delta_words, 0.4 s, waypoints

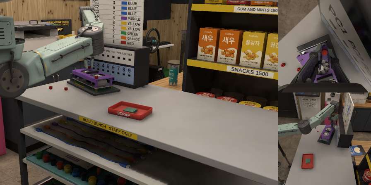R -238 308 1499, 2 100 4, 96 -3 29, 14. Base. Camera 400, 1 29 96, 100 -4 0

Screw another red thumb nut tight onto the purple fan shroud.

R right 0 tipaway 1 cw 56 tipleft 2 close 5 B500500500
